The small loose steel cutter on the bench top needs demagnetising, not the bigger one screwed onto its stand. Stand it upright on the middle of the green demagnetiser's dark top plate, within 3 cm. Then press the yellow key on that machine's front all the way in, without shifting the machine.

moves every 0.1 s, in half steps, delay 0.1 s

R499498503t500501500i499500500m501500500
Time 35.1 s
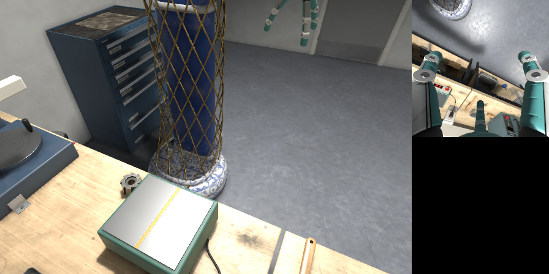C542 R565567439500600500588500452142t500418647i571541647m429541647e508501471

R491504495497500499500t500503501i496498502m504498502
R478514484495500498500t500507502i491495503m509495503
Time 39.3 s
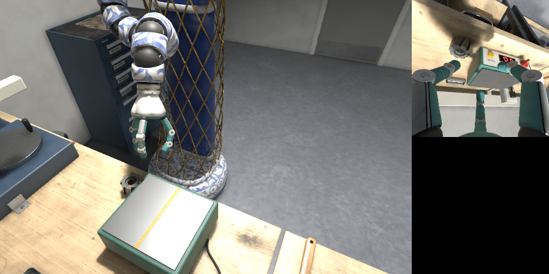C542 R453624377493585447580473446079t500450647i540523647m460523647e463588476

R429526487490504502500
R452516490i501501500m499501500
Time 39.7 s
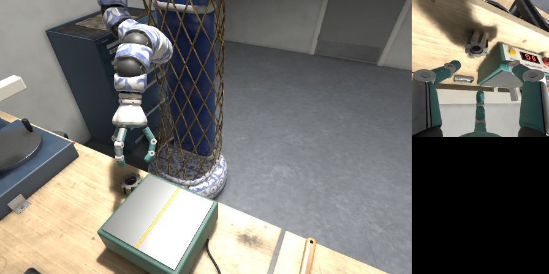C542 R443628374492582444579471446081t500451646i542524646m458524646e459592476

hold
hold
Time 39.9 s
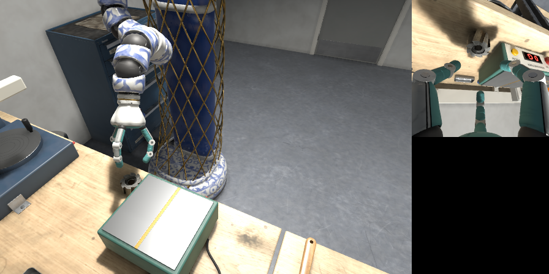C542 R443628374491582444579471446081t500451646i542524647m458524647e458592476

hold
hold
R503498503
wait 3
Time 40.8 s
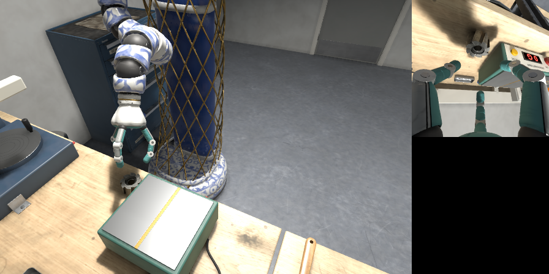C542 R443628374491582444579471446081t500451646i542524647m458524647e458593476

R488582488508500499500
R492580486508500499500
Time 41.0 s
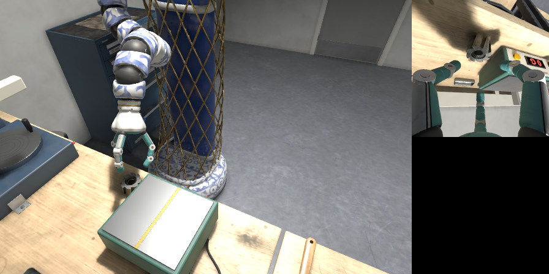C542 R442634373491583445579472445081t500451646i542524647m458524647e456595475

R493572488508500499500
R497560493
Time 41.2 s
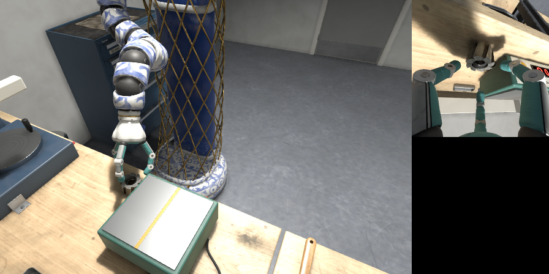C542 R441641372492585448579474444081t500451646i542524647m458524647e453599473

R499548494504498498500
R498530496t500507499i491495499m509495499
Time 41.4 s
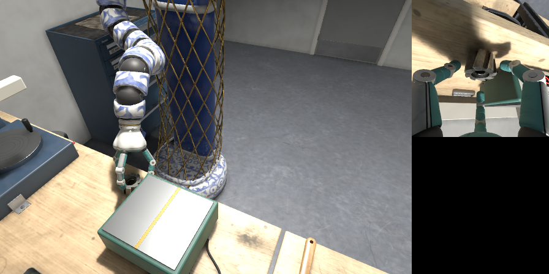C542 R441648371492586450579475444081t500451646i542524647m458524647e450602471

R499516498t500503500i497498500m503498500
R501506502502500499500t500511499i487493498m513493498
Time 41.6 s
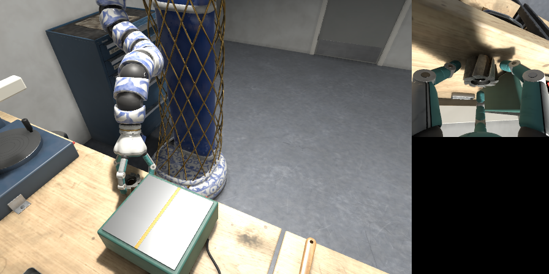C542 R441650370492586450579475444078t500453646i540523647m460523647e449602471

Rt500499500i502501500m498501500
hold
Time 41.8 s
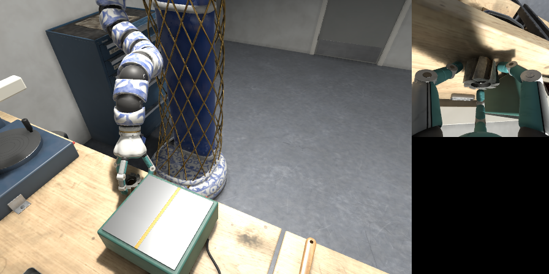C542 R441651370493586450579475444068t500457646i536521646m464521646e449603471

Rt500504501i501500501m503498501
Rt500504501i500500501m504498501
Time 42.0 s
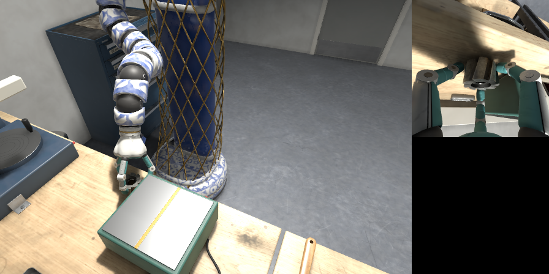C542 R441651370492587451579475444069t500457646i536521646m464521646e448603470

Rt500504500i500500501
Rt500505500i501501500m504497500
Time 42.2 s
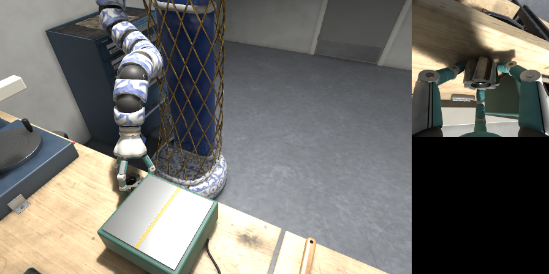C542 R441651370493587451579475444064t500461647i536521647m466519647e448603470

Rt500505500m505497500
Rt500505500m505497500
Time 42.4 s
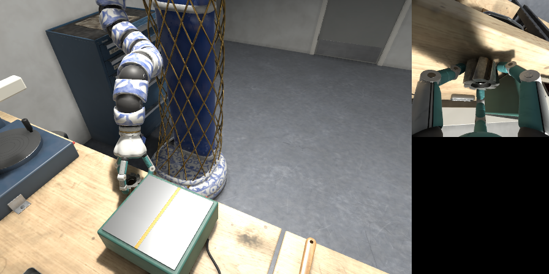C542 R441651370493587451579475444062t500463647i537521647m468518647e448603470

Rt500506498i492495498m508495497
Rt500520493i474485491m524486489
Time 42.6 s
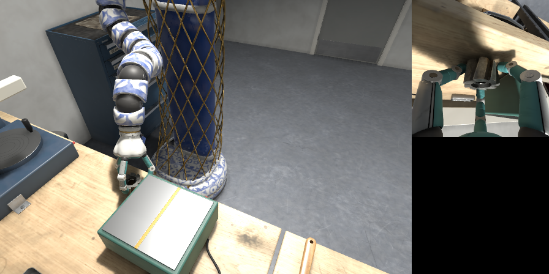C542 R441651370492587451579475444060t500464647i537522647m470518647e448603470

Rt500532486i461477480m538478477
Rt500534484i460477477m540476473
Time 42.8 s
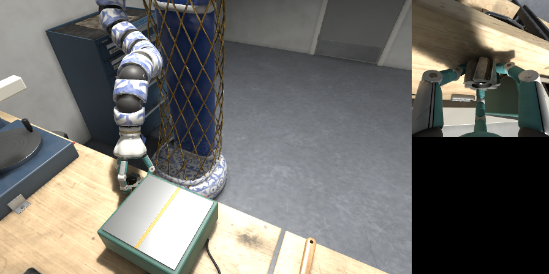C542 R441651370493587451579475444054t500466646i532519646m472516646e448603470

hold
Ri461476477
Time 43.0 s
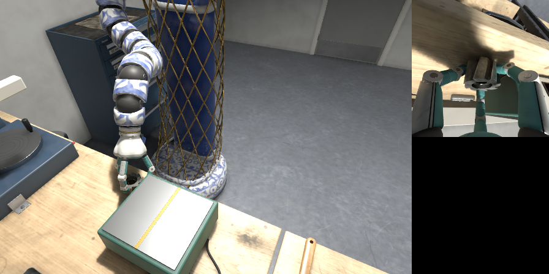C542 R441651370493587451579475444053t500467646i532519645m472516646e448602470

hold
hold
R501480502
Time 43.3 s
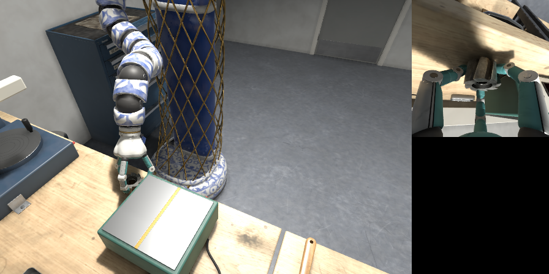C542 R441651370493587451579475444052t500467645i532520645m472516646e448602470

R502458504
R503420501
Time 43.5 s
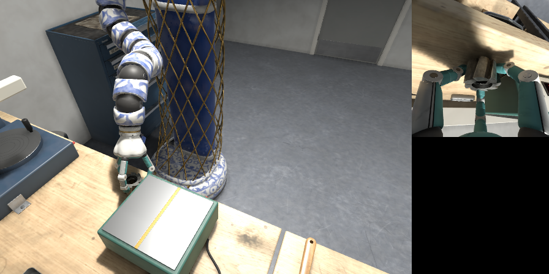C542 R441650371493587451579475444052t500467646i533518646m474516645e448602470

R504390498m536477475
R507366491498498501500
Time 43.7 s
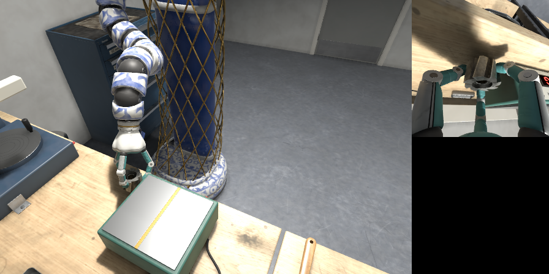C542 R441642371493587451579475444052t500467646i534518646m474516645e450597469

R515364478498496501500
R532384458498492501500
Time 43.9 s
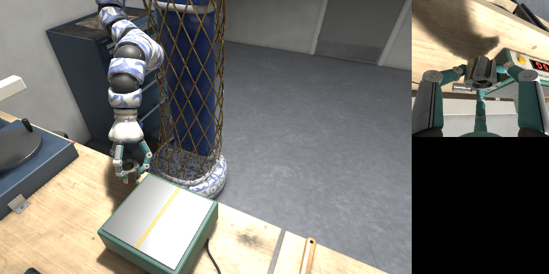C542 R442633370493587451579475445052t500467646i534518646m474516645e451594468

R546410439500488500500i459478476m536477476
R554440424500484500500
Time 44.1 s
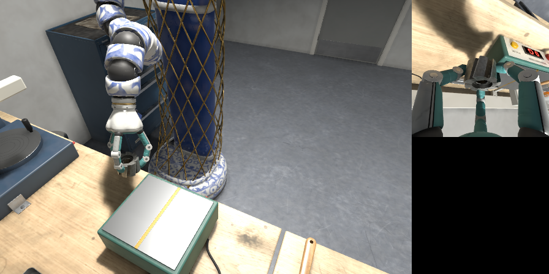C542 R445624366494587450581475447052t500467646i534518646m474516645e451587464

R559466420500482500500e453448416
R562484417499480498500e458464413
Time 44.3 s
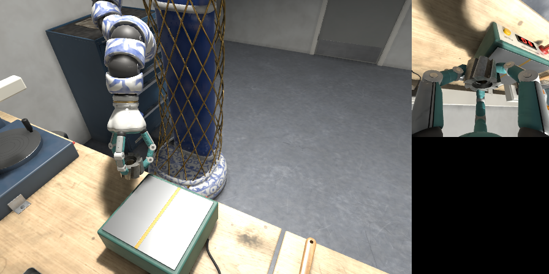C542 R450619359496587450583476450052t500467646i533518646m474516645e448581458

R563492418499480498500e468466411
R563498418499480498500e477462412
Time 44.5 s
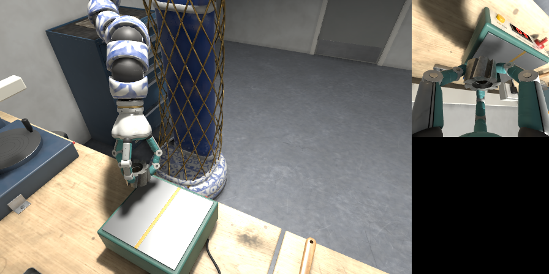C542 R455619351498587451586476455052t500467646i533518646m474515645e444578450

R559500420497478497500e482460418
R555510426498478496500e490458426
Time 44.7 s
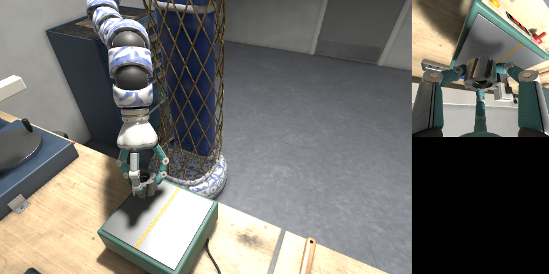C542 R462620342502587451589476462052t500467646i533519646m474515645e441573439

R541514443498480496500e489462444
R530510459497484497500
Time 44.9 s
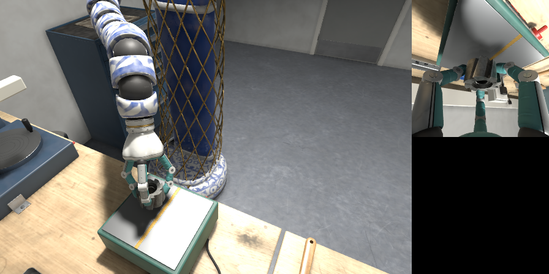C542 R465622337505587451591476466052t500467646i533518646m474515645e441571436

R517510479499490498500
hold
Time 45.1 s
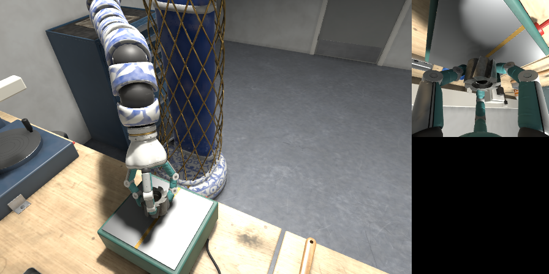C542 R467623334507587451592475470052t500467646i533519646m474515645e440568432

hold
hold
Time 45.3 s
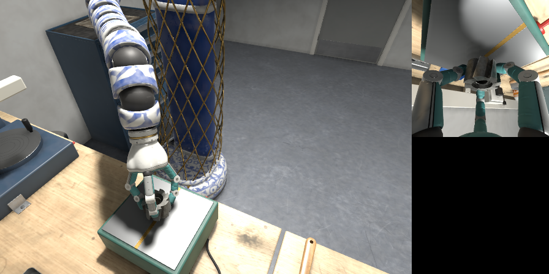C542 R468624333508587451593475471052t500467646i533519646m474515645e440566430

R502494504
hold
hold
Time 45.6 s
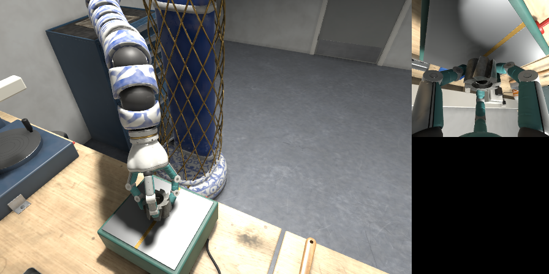C542 R469624333508587451592475471052t500467646i533519646m474515645e440566430

hold
R499492503m535477476
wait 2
R500492504
hold
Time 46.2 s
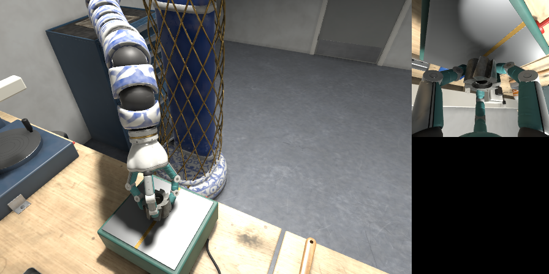C542 R468623333508587451592475471052t500467646i533519646m473515645e440566430

hold
hold
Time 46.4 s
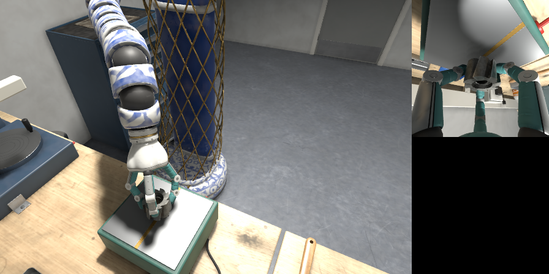C542 R468623333508587451592475471052t500467646i533519646m473515645e440566431

R501502502503498501500
R500508500507498501500
R502514499510500502500
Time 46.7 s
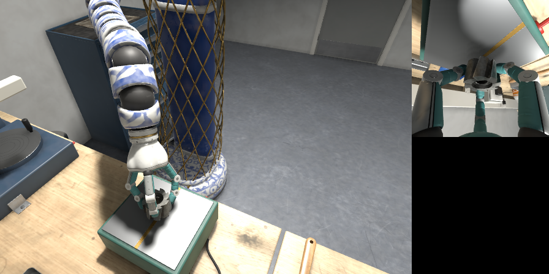C542 R468624333508587451593475471052t500467646i533519646m473515645e440566430

R498518501512500502500
R496512500510500502500e513436468
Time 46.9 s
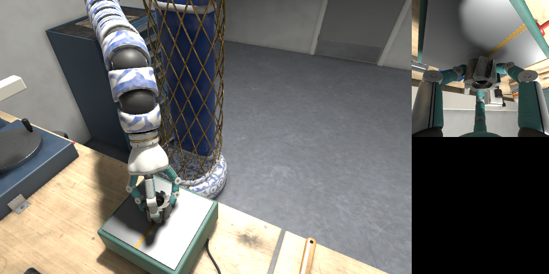C542 R469626332508589454593477471052t500467646i533519646m473515645e440559427

R494512501510500502500e521444473
R500502504507500501500
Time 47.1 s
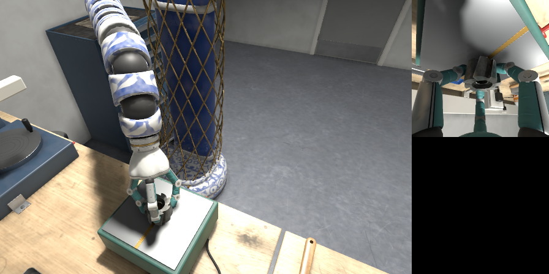C542 R468628332507590457593478471052t500467646i533519646m473514645e440556425

Rm536478477
hold
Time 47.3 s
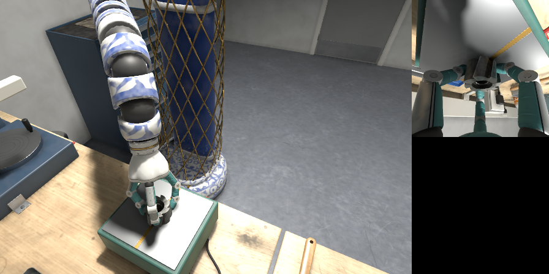C542 R468629332507591459593480470052t500467645i532519645m473514645e442553424

R499494503
hold
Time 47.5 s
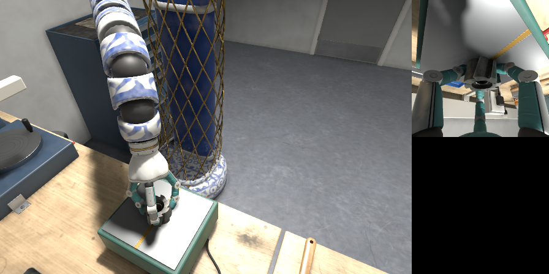C542 R468629332507591460593480470052t500467645i532519645m473514645e443552423

hold
R500494504
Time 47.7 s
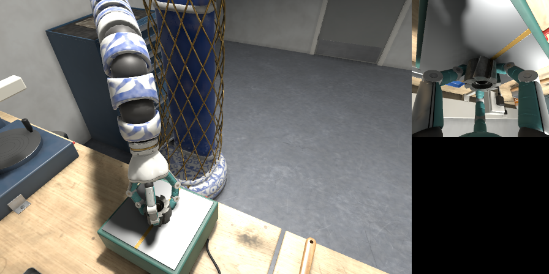C542 R468629332507591460593480470052t500467645i532519645m473514645e443552423

R500494504i460476476m536479477
hold
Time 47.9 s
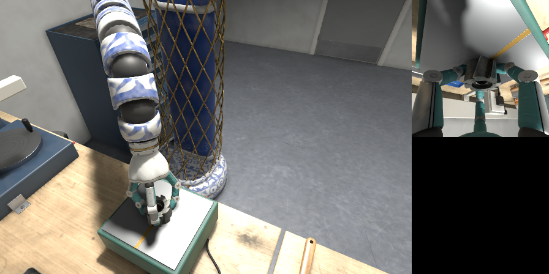C542 R468629332507591460593480470052t500467645i532519645m473514645e443552423

hold
R499498503t500517494i478486492m520488492
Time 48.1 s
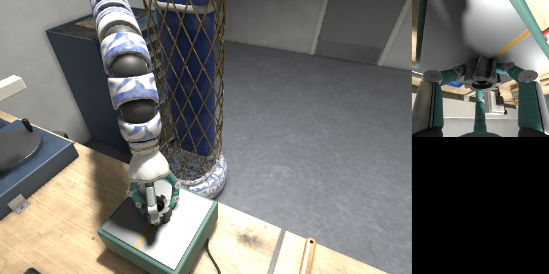C542 R468629332507591460593480470052t500467646i533519646m473515645e443552423

Rt500501500i499500500m500499500
Rt500498500i501501500m498501500
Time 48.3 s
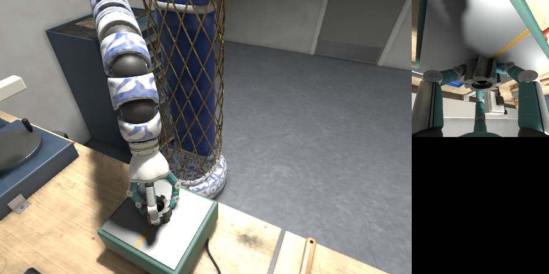C542 R468629332507591459593479470053t500466646i533519646m473515646e443551423

Rt500496500i503502500m497502500
Rt500493500i505503500m492505500
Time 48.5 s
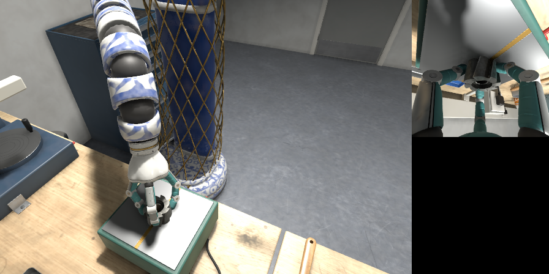C542 R468629332507591459593479470056t500465646i534520646m471515646e443551423

Rt500493500i506503500m491506500
Ri503501501m494505501
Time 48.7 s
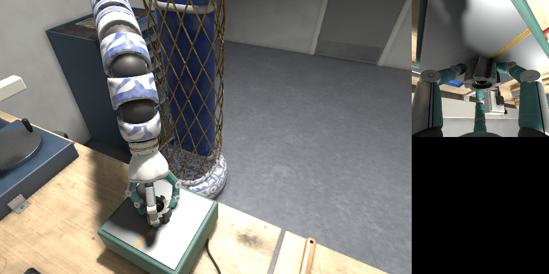C542 R468629332507591459593479470061t500462646i536521646m469517646e443551423

Rt500498501i499499501
hold
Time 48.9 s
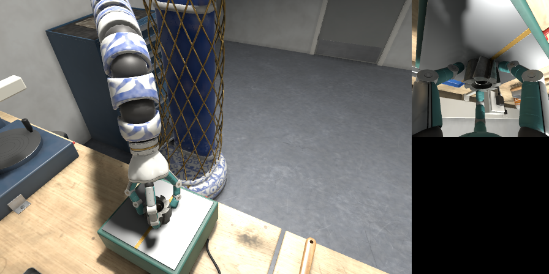C542 R468629332507591459593480470072t500457646i539523646m463521646e443551423

hold
hold
